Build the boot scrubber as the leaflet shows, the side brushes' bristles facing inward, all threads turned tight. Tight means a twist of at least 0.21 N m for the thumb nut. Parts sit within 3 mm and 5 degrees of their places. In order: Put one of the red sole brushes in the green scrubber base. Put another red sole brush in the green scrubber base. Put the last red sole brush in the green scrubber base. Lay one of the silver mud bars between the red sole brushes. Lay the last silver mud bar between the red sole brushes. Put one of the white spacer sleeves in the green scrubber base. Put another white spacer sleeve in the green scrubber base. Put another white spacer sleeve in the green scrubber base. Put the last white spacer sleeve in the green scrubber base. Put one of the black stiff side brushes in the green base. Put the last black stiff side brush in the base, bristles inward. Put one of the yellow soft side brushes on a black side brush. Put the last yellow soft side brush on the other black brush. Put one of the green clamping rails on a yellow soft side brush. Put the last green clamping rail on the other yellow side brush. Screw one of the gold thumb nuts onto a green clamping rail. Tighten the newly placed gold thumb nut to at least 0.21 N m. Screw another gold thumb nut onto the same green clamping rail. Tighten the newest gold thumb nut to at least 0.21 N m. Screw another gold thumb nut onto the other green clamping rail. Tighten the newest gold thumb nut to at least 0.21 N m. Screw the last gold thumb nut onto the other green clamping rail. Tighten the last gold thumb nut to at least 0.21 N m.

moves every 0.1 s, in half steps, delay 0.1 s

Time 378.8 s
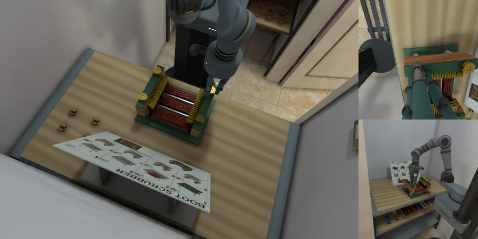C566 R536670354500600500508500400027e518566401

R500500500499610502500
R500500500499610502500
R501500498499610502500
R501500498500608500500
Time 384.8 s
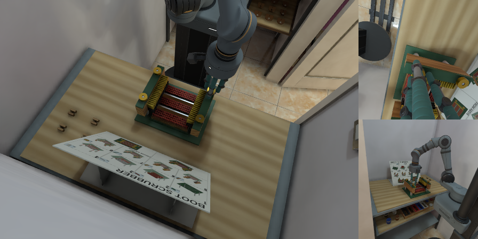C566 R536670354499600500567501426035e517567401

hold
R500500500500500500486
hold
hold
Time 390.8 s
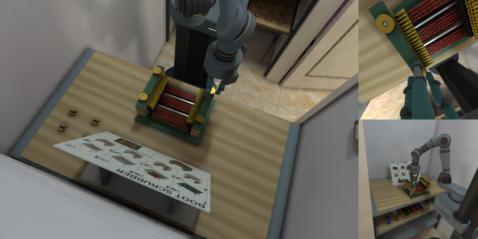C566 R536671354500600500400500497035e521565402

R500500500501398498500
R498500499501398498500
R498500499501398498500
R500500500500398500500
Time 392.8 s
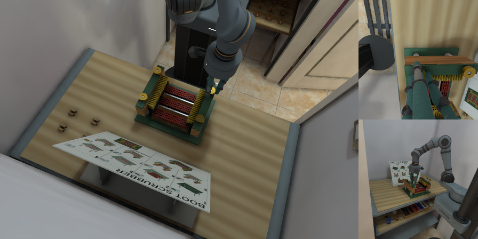C566 R536671355500600501531500405027e517567401

R499500497499600502500
R499500497499604502500
R499500497499606502500
R499500497499604502500
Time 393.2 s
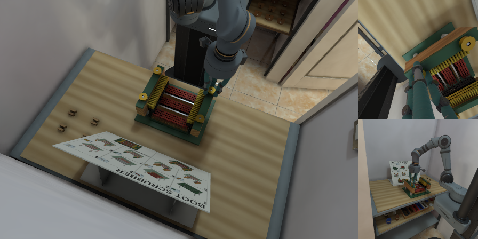C566 R536671355500600501457501410027e518566401

R499500497499602502500
R498500499499604502500
R498500499499604502500
R498500499499604502500
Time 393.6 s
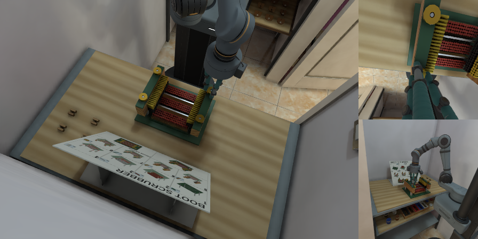C566 R536671354501600501405501468027e520565401

R500500500499604502500
R500500500499602502500
R500500500499602502500
R500500500501604503500
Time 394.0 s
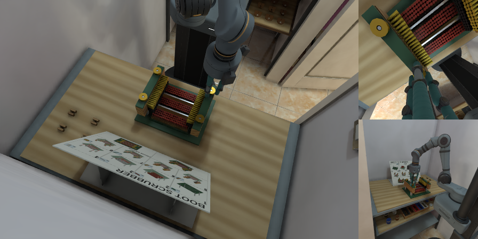C566 R536671354501600500415501553027e522565402

R500500500501604503500
R500500500499604502500
R500500500499606502500
R502500501499608502500
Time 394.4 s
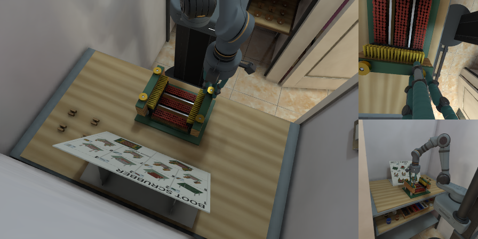C566 R536671354501600500467501594027e525565402

R502500501499608502500
R502500501500610500490
R501500498499610502500
R499500497499612502500
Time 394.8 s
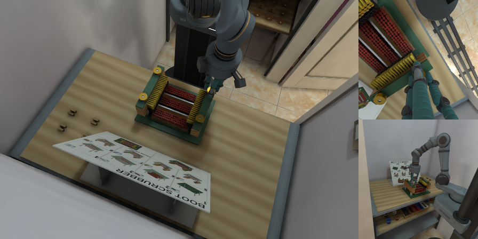C566 R536671354500600499551501586028e529564403

R497500501500612500500
R502500501498606499500
R503500499499570502500
R501498498500532500500
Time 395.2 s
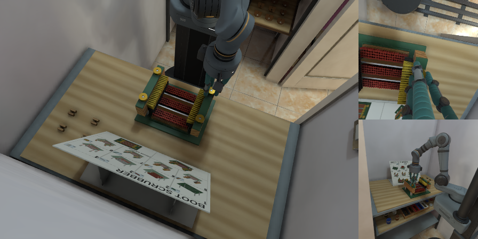C566 R536671355500600500593500537027e532564403

R499498497500510500504
hold
hold
hold
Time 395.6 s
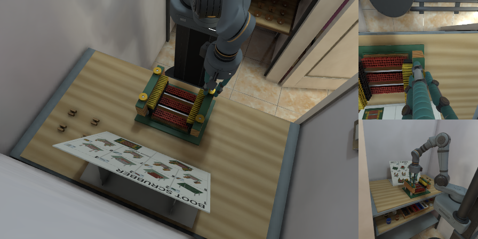C566 R536671354500600500594500534027e532564403

hold
R501498498500502500515
hold
R500500500
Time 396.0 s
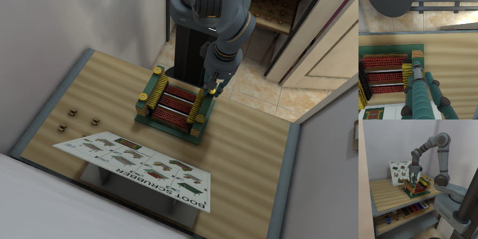C566 R536671354500600500594500533038e532564403

hold
hold
hold
R500490500
R499476502
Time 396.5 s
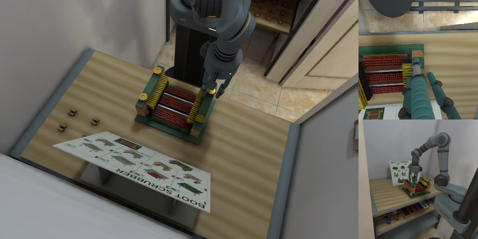C566 R536670354500600500594500533042e532564403

R501458503e489494524
R503444507500500500527
R507438519
R513438532
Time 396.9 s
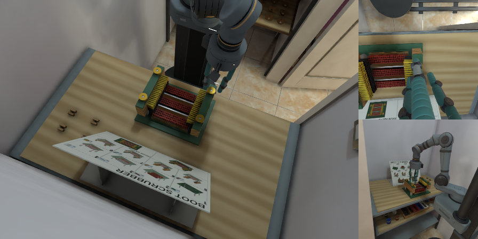C566 R537658356500600499594500533046e531563411

R517444540
R516452541
R513464535
R509478523
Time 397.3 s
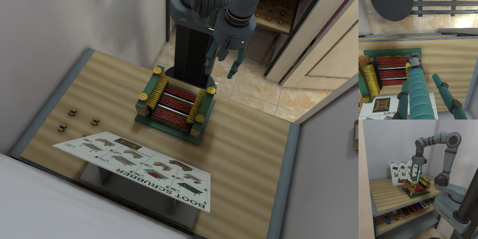C566 R540648365500600499594500533069e531562422

R505492510
R502498501
hold
hold
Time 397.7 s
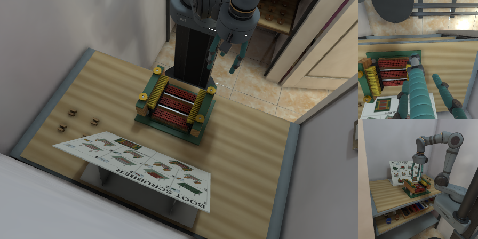C566 R541646366500600500594500533069e531562423

hold
hold
hold
hold
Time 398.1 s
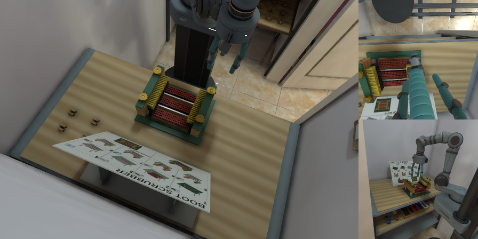C566 R541646366500600500594500533069e531562423

hold
hold
hold
hold
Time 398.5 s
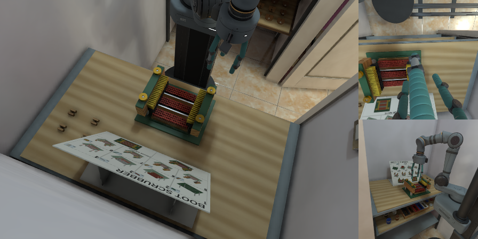C566 R541646366500600500594500533069e531562423

done
